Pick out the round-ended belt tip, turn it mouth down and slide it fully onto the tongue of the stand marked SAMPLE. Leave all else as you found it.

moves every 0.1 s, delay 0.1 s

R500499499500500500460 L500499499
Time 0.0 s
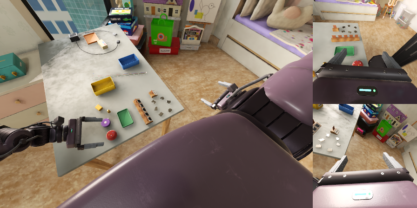C558 R568630348466553578571460558110e599522309 L438640300586546522527496404110e377562218

R493501500499502501460
R481505501498505502460
R468510503496510505500
R459516504494515507500
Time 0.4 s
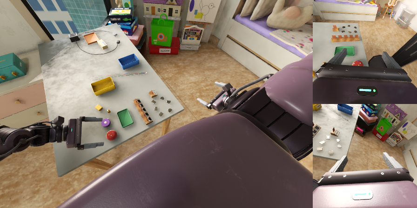C558 R560632349471555578577465553097e601525310 L438640300586546522527496404110e377562218

R455520503493519509460
R456522503494520510460
R458524503495521510471
R459527504495522510500
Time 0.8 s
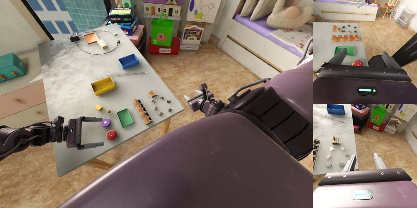C558 R541642352486559580593481530040e603550313 L438640300586546522527496404110e377562218

R461530505496522510500
R463532506497521510500
R467532506498518509500
R475530507499514506500
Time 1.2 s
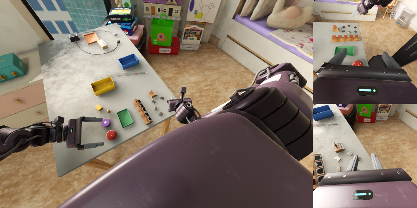C559 R525656355502562579600497500040e591582315 L438640300586546522527496404110e378562217

R484525507499508504500
R491520506500504502500
R496512503
R498504501
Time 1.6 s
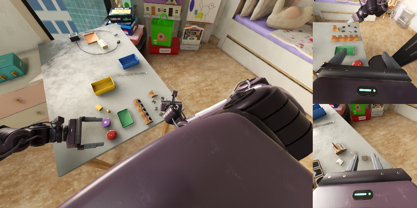C559 R520666358507562578600500492040e585591315 L438640300586546522527496404110e378562217

hold
hold
R500499498
hold
R500500500
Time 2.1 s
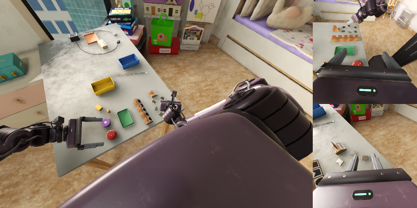C559 R520666358506562578600500492040e585591315 L438640300586546522527496404110e378562217

R500504505499499500500
R500509510
R500512509
R500511506500499500500
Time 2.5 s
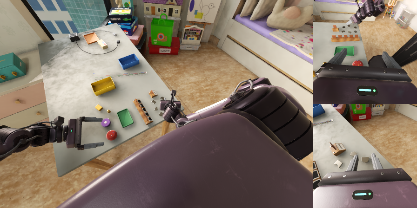C559 R520669362506563578600500493040e587590314 L438640300586546522527496404110e377562217

R500509503
R500506501
hold
R500500499
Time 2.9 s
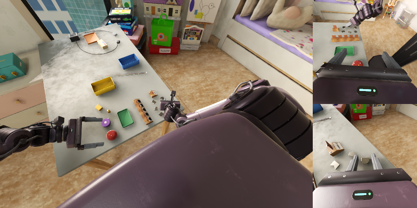C559 R520673363505563578600500493040e587591313 L438640300586546522527496404110e378562217

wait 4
R501498498
hold
hold
hold
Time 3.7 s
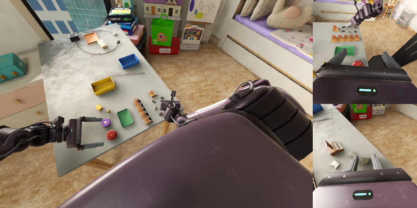C559 R520672363505563578600500493040e587591313 L438640300586546522527496404110e378562217

R500500500
R499501500500501501500
hold
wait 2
R501499500501500500460
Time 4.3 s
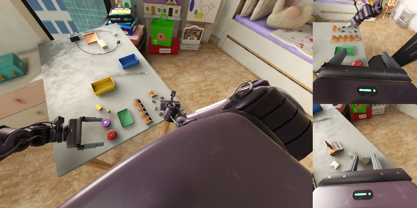C559 R520673363505563578600501493040e586591313 L438640300586546522527496404110e378562217

hold
R500499499500500500500
hold
hold
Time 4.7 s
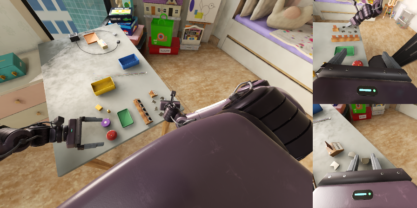C559 R520673364505563578600501493025e586591313 L438640300586546522527496404110e378562217

hold
hold
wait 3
R498490500499500502500
R496481501497501504500
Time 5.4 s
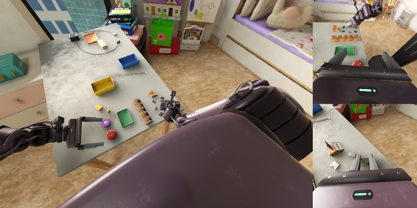C559 R520671364505563578600502493024e587590313 L438640300586546522527496404110e378562217

R494482502494502508500
R493487502491503512500
R492488503489503514500
R492489503489503514500
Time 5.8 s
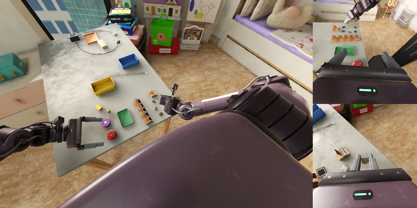C559 R517665366497572570598516487024e596582310 L438640300586546522527496404110e377562217

R491492502487503514500e509498490
R491493503485505514500 L500500499
R491493504484506515500
R490494504482507516500
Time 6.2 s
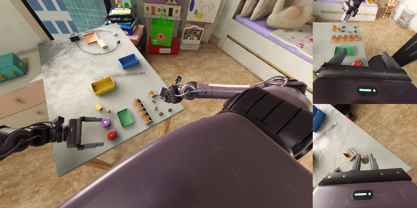C559 R513662367486581557592532478024e598582307 L438640300586546522527496404110e377562217

R486494505476509518500
R483494506470512520500
R482495507465513519500
R481496507463513517500
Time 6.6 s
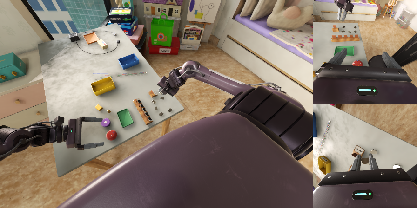C558 R506659371465591521573541445024e588593309 L438640300586546522527496404110e377562218

R479496506463513514500e457503536
R480498505464512511500e458489541
R486499505470510507500e461484537
R489500503476507504500e462484531
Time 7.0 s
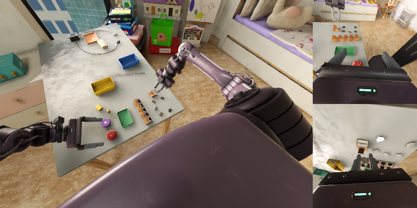C559 R498659373450585485556519419024e575593320 L438640300586546522527496404110e378562217

R492503503482505502500e464483527
R494507503488504501500e468486521
R497508503494502500500e474491513
R498505501e484496507
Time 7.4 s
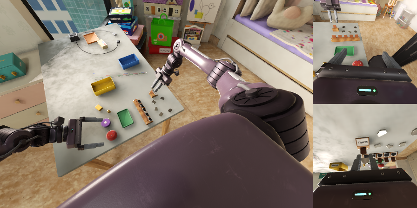C559 R495662375445577468549499413024e559586332 L439640300586546522527496404110e378562217

R500501499500500500500
hold
hold
hold
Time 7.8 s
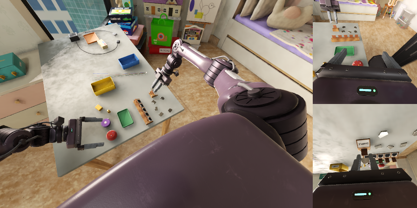C559 R495662376445577468549499413024e558585333 L439640300586546522527496404110e378562217

hold
R499499497
hold
hold
R501500499500501499500
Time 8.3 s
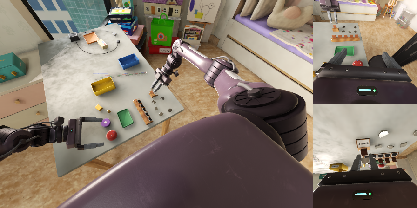C559 R495662375445577468549499413024e559585333 L439640300586546522527496404110e378562217

R501502499
R501502499501500499500
R500501499e498496503
hold
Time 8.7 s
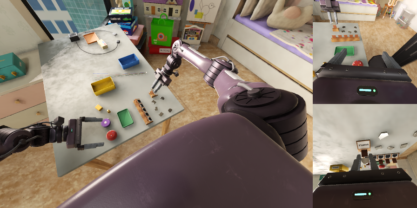C559 R495664376446578469549498413024e559585333 L439640300586546522527496404110e378562217

hold
hold
R501499498
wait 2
R500500498
R500502498
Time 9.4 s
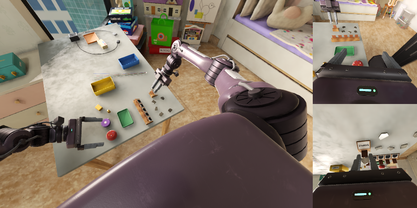C559 R495664376446578469549499413024e559584333 L439640300586546522527496404110e378562217

R500503498e495497503
R500503498e496496503
R500503499e494497501
R501504498e493498502
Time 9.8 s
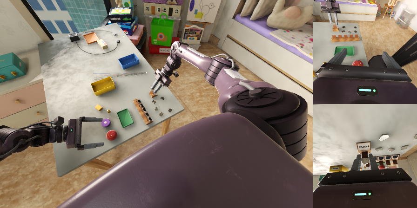C559 R495665376446578469549499413024e558584334 L439640300586546522527496404110e378562217

R500505498e493498502
R500505498e493499502
Re495500500
hold
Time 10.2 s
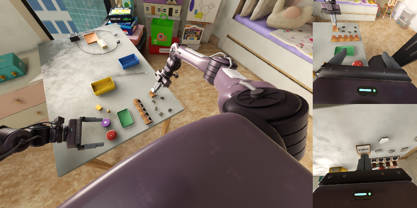C559 R495668376446578468549498413000e557583335 L439640300586546522527496404110e377562217

hold
R500498498
hold
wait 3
R500499498501500498500
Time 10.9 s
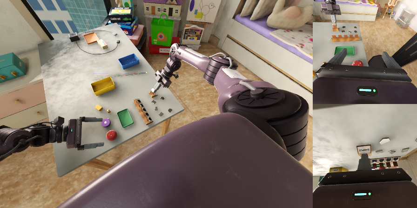C559 R495668376447579469549498413000e557583334 L439640300586546522527496404110e378562217

R500498498503500495500
R501498498505500492500e508494501
R501498498506500490500
R501498499506500489500
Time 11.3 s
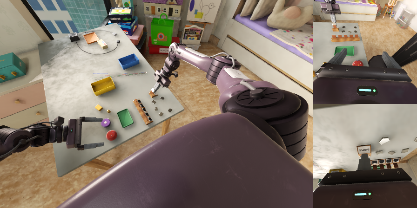C559 R496668376454585473549498413000e561581334 L439640300586546522527496404110e378562217

R501497499507500488500
R501497499508500487500
R501498499508500487500
R501499499507500488500
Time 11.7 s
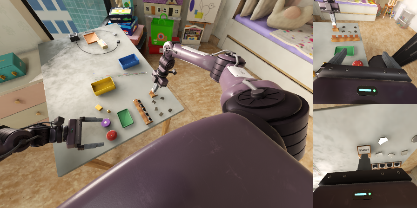C559 R496667376471594483548499413000e562580335 L439640300586546522527496404110e378562217

R501499499506500489500
R501498499506500490500
R500498498505500491500
R500499499504500492500
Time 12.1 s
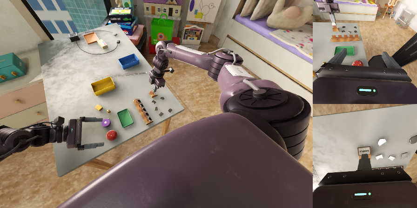C559 R496667376487599492548499412000e559579336 L439640300586546522527496404110e378562217

R501499499504500494500e491496504
hold
R500498499501500499500
hold
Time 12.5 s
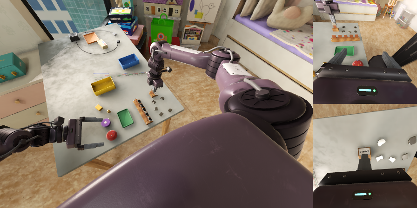C559 R496667376494600496548499412000e558578337 L439640300586546522527496404110e378562217

hold
hold
hold
R501500499
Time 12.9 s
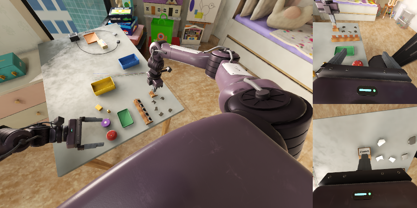C559 R496667376494600496548499412000e557578337 L439640300586546522527496404110e378562217

hold
hold
hold
R500499499501499498500
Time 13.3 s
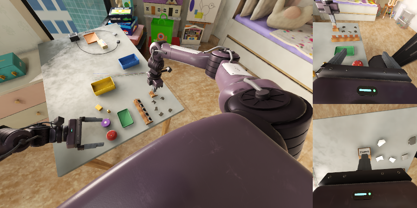C559 R496667376494600496548499412000e557578337 L439640300586546522527496404110e378562217

R500499499503499496500
R499499499503499496500
R499499499502500497500e492497503
R499500499e493495503
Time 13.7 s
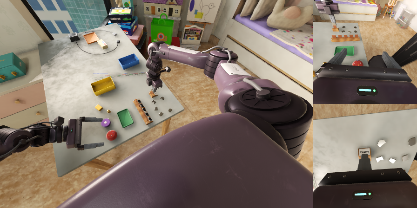C559 R496667376499600499549499413000e555577338 L439640300586546522527496404110e378562217

R500501499e495497502
R500502498e496499501
R500503498
hold
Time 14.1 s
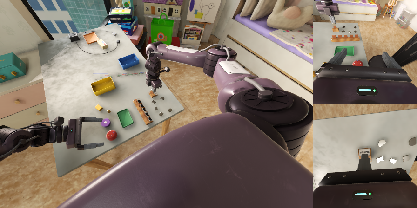C559 R496668376500600499549499413000e555576338 L439640300586546522527496404110e378562217

hold
hold
R500501498
R500503498
R500504498
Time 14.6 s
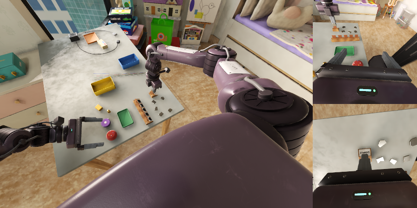C559 R496669376500600499549500413000e555576338 L439640300586546522527496404110e378562217

R500504498
hold
hold
R502501500500499501540
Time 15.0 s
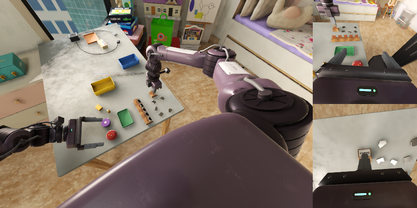C559 R496669377500600499549500413000e554577338 L438640300586546522527496404110e378562217

R504499502499499503540
R508493503496500507540
R510485505494501511540
R512477506493500514537
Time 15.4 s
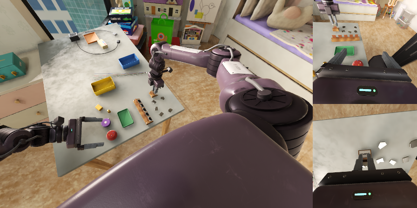C559 R499666378490599494549500413027e561575337 L439640300586546522527496404110e378562217

R513471506491500515500
R513467506491500516500e516482501
R512466506491500516500e513479502
R511467505491500516500e508483503
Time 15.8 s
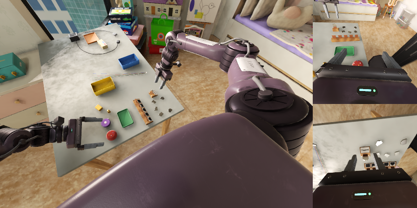C559 R504653381467592481549500413050e569568336 L439640300586546522527496404110e378562217

R509471504491500516500e503488502
R507476502492500513500e498489503
R505482501494500510500e495492504
R502490500497500506500e495496503
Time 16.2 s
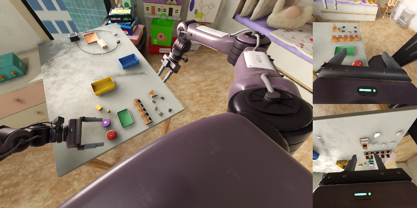C559 R507643383450582472549500413050e571564337 L438640300586546522527496404110e377562217

hold
hold
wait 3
R499499497
hold
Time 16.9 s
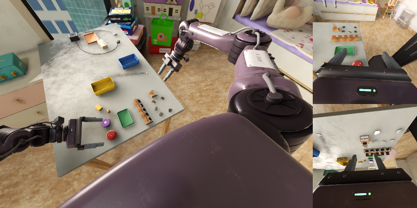C559 R508642383448580471549500413050e571563337 L439640300586546522527496404110e378562217

hold
hold
hold
hold
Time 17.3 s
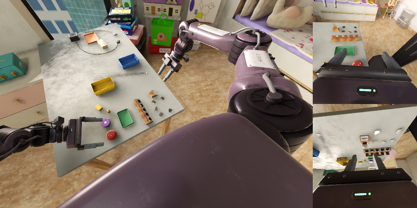C559 R507642383448580471549500413050e571563337 L439640300586546522527496404110e378562217

hold
hold
hold
hold
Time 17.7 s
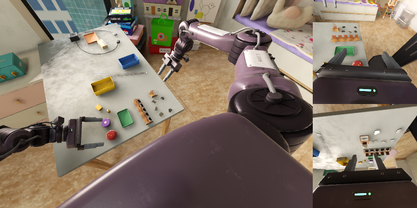C559 R507642383448580471549500413050e571563337 L439640300586546522527496404110e378562217

done
